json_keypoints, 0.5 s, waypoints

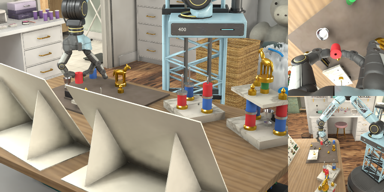R 513 -468 75, 0 0 -100, -42 91 0, 27, tips 0 -27 158, 30 106 172, 0 24 159, -30 102 173. Camera 2351 1 659, -94 -10 -34, -10 99 -2
{"arm": {"points": [512.2, -467.8, 195.4, 522.5, -489.1, 75.4, 502.7, -446.2, 75.4], "thumb": [0.0, -27.1, 157.6], "index": [30.3, 105.5, 171.9], "middle": [0.0, 23.5, 159.3], "ring": [-30.3, 102.0, 173.0]}}

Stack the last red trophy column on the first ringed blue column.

{"arm": {"points": [515.4, -465.4, 205.4, 521.4, -480.3, 85.4, 507.3, -450.6, 85.5], "thumb": [0.0, -18.9, 154.2], "index": [30.3, 107.9, 169.9], "middle": [0.0, 11.5, 154.1], "ring": [-30.3, 95.6, 175.7]}}
